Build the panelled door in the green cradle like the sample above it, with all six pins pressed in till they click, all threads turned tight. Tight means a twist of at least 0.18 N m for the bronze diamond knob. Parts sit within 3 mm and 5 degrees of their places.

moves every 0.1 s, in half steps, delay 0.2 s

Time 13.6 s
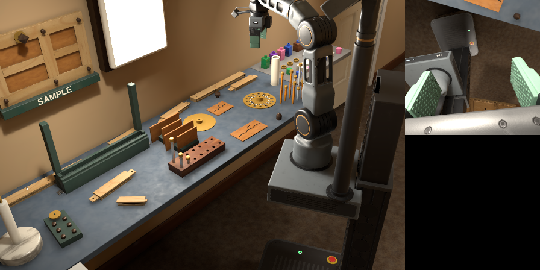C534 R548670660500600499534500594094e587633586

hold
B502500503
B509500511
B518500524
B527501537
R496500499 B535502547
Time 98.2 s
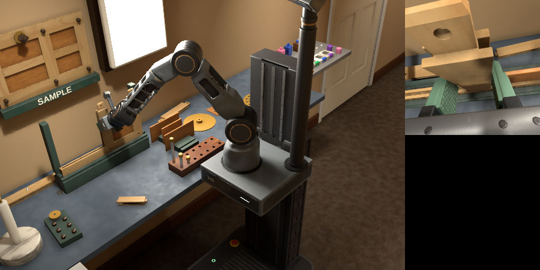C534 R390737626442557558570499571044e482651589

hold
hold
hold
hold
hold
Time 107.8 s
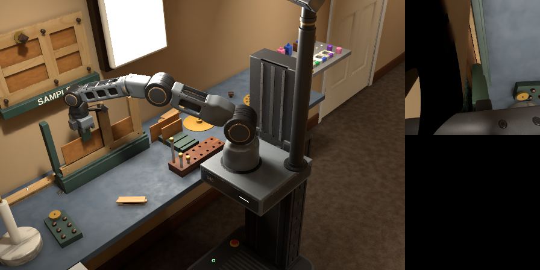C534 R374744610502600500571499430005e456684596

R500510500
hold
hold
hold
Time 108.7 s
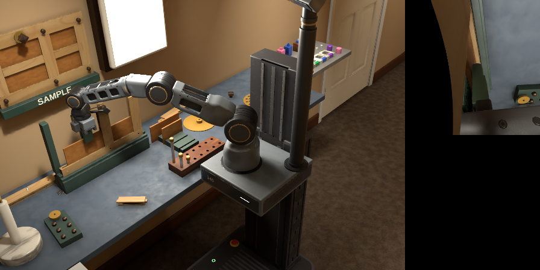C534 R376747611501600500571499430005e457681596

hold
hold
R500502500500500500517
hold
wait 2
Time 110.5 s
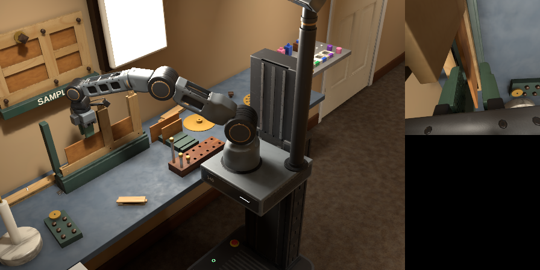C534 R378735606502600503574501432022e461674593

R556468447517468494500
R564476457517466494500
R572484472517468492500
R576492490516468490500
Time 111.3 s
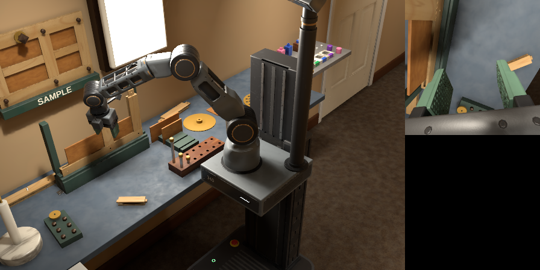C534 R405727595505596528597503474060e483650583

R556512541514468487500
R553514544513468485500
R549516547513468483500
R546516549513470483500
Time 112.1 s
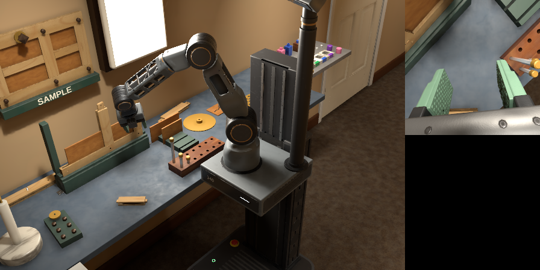C534 R428733615507588547596480522060e495643586

R537516555508468480500
R535514556508470480500
R531514550506472480500
R525512540502478483500
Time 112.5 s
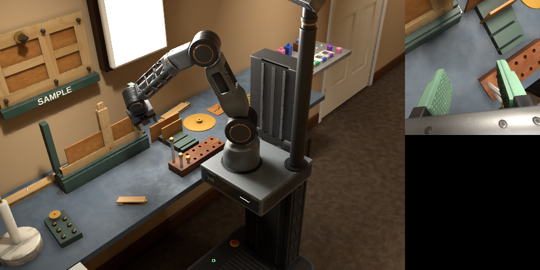C534 R435736625508585553586467539060e497643588

R516508527502486489500
R507504515503494495500
R503502503502498498500
R500500500
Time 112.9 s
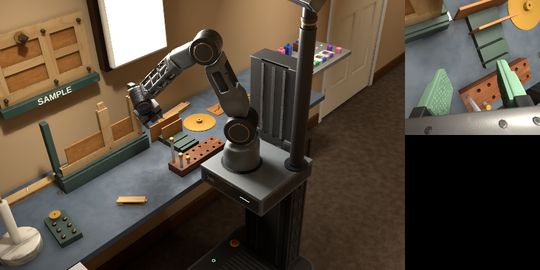C534 R439739633509582556576458550060e498643590

hold
R500500502500500500500
R506502509501496496500
R511506520500490492500
R518512537501480485500
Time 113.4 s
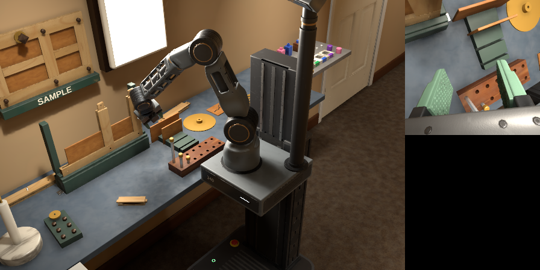C534 R439739633509582556575457550060e498643590

R526514552502474481500
R529516559501472477500
R530516561501470477500
R528516562501470475500
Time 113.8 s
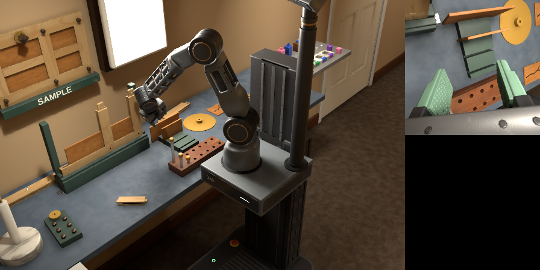C534 R444741642510581558561449560060e498643592

R528516563499470476500
R526516564497472476500
R526516564496472474500
R524516564496472474500
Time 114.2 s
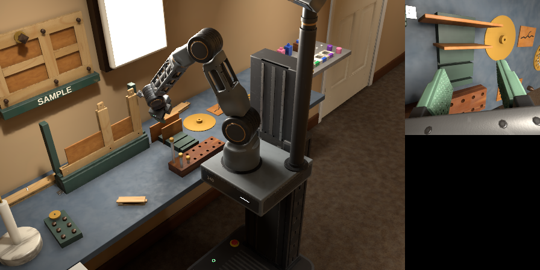C534 R451745657512580559533441573060e497645599

R522516565495472477500
R523516567493472477500
R523516567491472475500
R521518569489470476500
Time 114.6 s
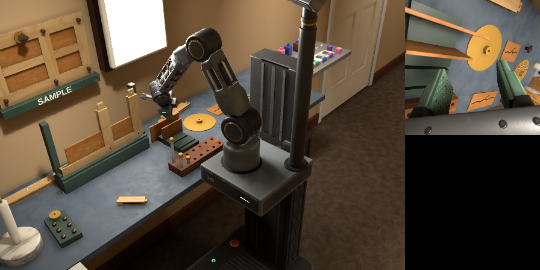C534 R456749671514580558506440580060e496647607

R521518569489472478500
R519516569489472478500
R517516570487472478500
R516516572485472479500
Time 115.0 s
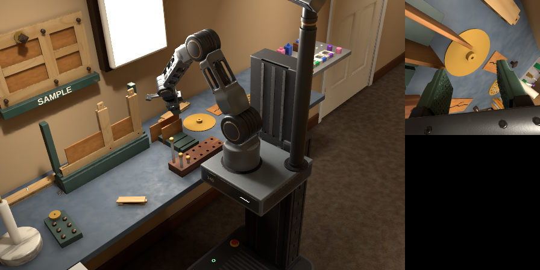C534 R460753686516583554479449584060e495652616

R516518574485472479500
R515518577484470481500
R513518577482470481500
R511518579482470481500
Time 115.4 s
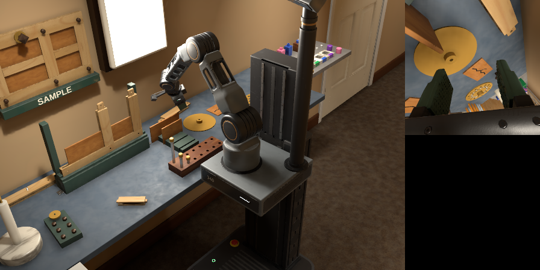C534 R464757702518586547455464582060e494659626

R510520582482470483500
R506522585481472486500
R504526585479472486500
R498536584479472486500
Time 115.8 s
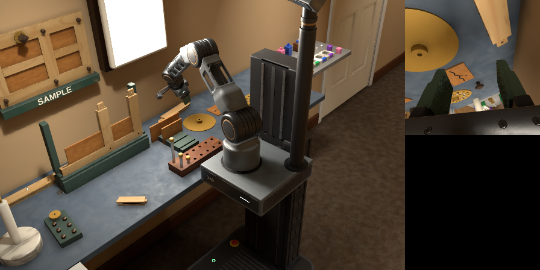C534 R466761719519590538435483574060e493671639

R494544577481474488500
R495546554484480493500
R498540527489486496500
R500524510
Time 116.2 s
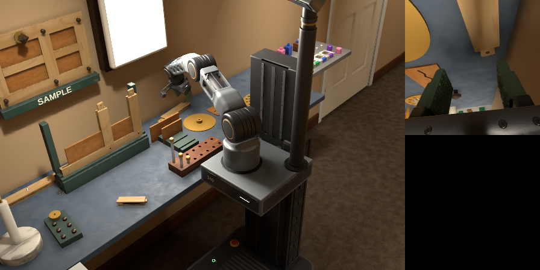C534 R465769734521594528423498564060e492689648

R501508504500496498500
hold
hold
R479512488
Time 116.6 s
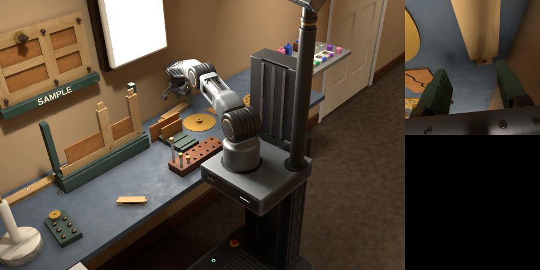C534 R466773736521594526420501560060e492699652

R460524478502500502500
R453530473
R458528476
R477530489
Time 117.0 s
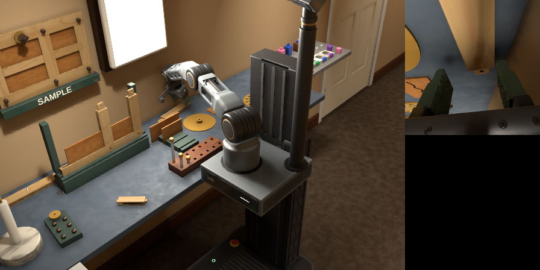C534 R460776733520594527420500560060e490700651

R496532501
R508530508
R508530508
R503518505
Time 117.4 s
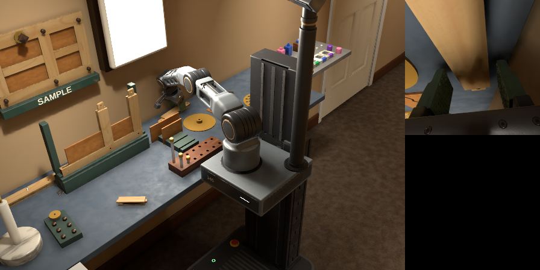C534 R457784732520594527420500560060e487706650

hold
hold
R500500500500500500460
R500500500500500500460
R500500500500500500460
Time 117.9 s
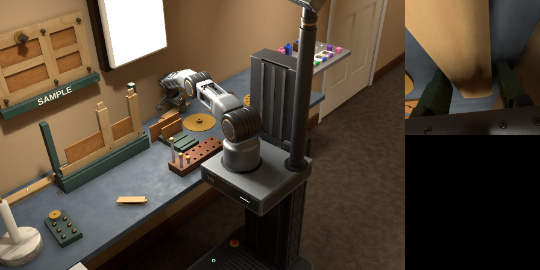C534 R457786733520594527420500560060e487709651

hold
hold
R500500498500500500460
R500500498500500500490
R500500500500500500490
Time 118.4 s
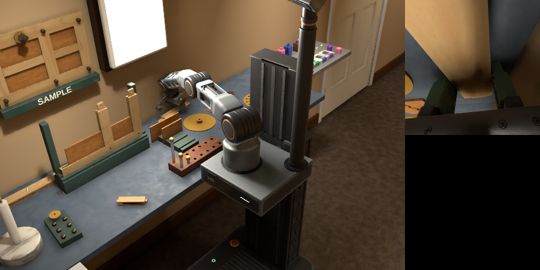C534 R457786733520594527420500560045e487709651

R500500500500500500490
hold
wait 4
R500482500
R500464500
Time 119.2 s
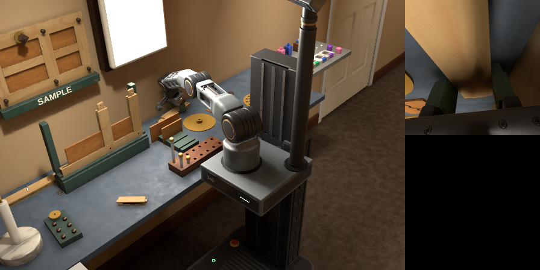C534 R457786732520594527420500560044e487709651

R502444498504500501500
R504432491506502501500
R509418474513502501500
R514414452517500502500
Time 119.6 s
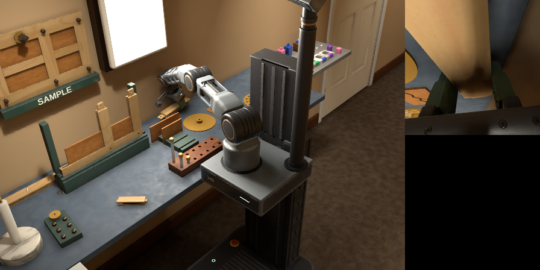C534 R458778732520594529420499560044e488703650

R516418433521498502500
R515424419523498501500
R509434410525498501500
R504440407525498501500
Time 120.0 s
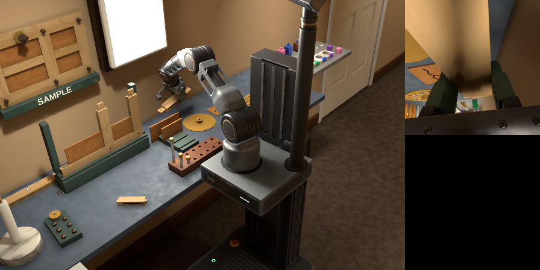C534 R460760721519589542420489559044e490676641

R497446402526496498500
R490450400528494498500
R484454399530494498500
R478458398532492497500
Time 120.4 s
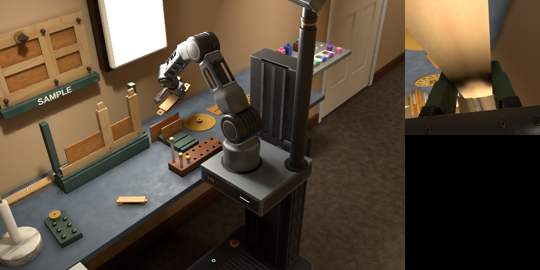C534 R461747701517579559418478553044e494656623

R472464400532490495500
R468466401532490495500
R462468400533488493500
R455470399533486493500
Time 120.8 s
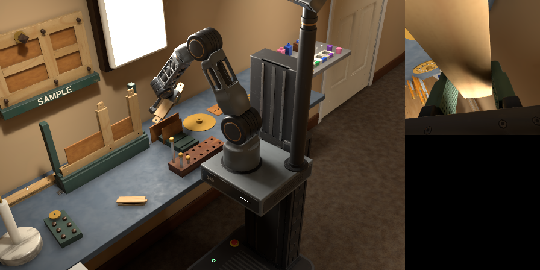C534 R456739680514563576414469541044e496647607

R448474403533484493500
R444476404535482492500
R441480406535480492500
R437482407533478493500
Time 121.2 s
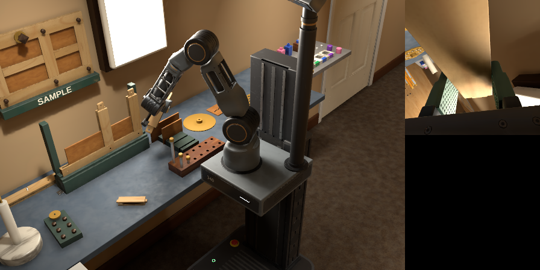C534 R445732656506539592409465520044e492646594

R433482410533478493500
R430484413533476491500
R426486416531476491500
R423486419529474494500
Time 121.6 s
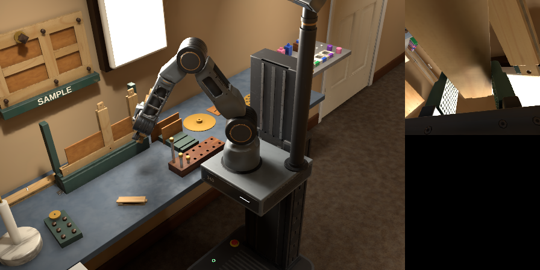C534 R431728637491516598405468496044e484650585

R421488421529474494500
R420490423529472494500
R414490425528472496500
R412490427528472496500
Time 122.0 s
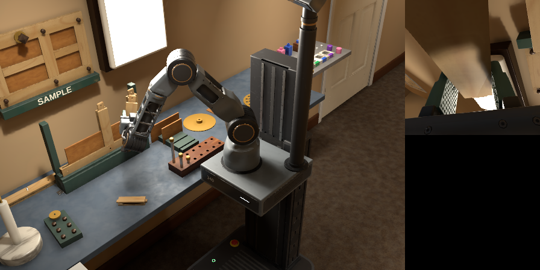C534 R414725620472496596407477472044e475657577

R407492428528470496500
R403492429526470496500
R398492434524470497500
R395492439524470497500
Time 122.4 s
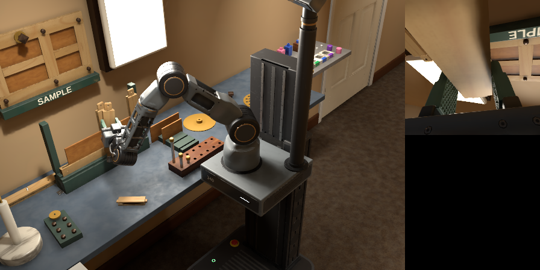C534 R397724606455481587413485452044e469663573

R392492448522472497500
R395494457520474498500
R416496473514480499500
R443498490508488498500
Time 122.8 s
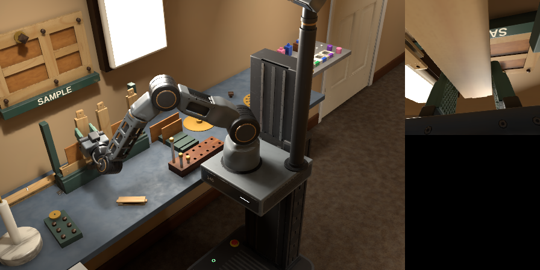C534 R372722593437468571426497433044e460675569

R469498499
R488500503
hold
hold
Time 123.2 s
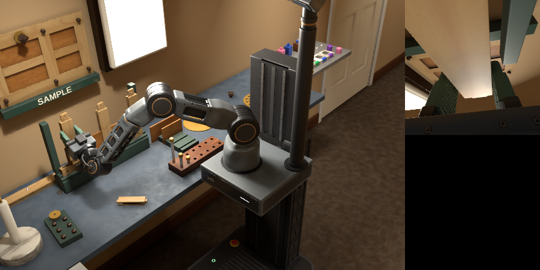C534 R364722591433466566430500429044e458680570

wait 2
R474500493
R450500486
R439502483
R445502483
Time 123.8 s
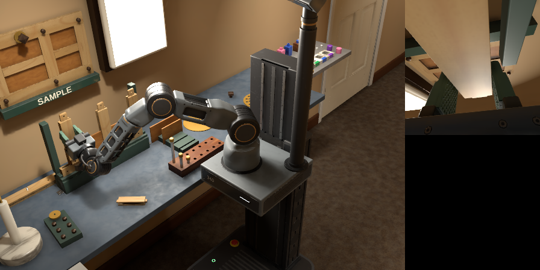C534 R361722591433466566430500429044e456684570

R465504491
R486506501
R506506509
R514504515
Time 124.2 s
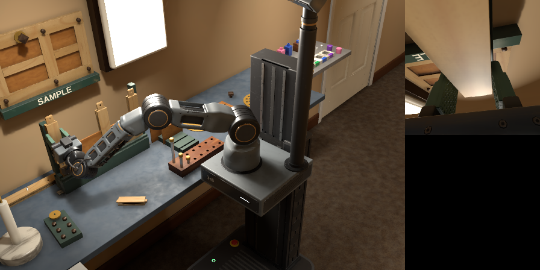C534 R352722588433466566430500429045e453691569

R509506512500500500500
R504516507
R503522505
R503522505
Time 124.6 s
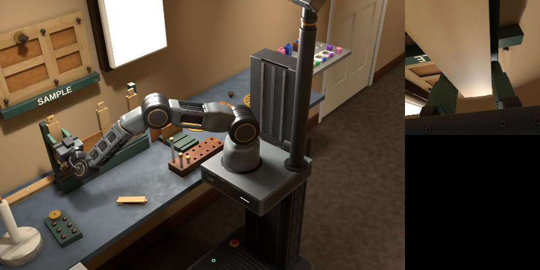C534 R353724589433465565431499428044e453691569

R503524505
R502524508
hold
hold
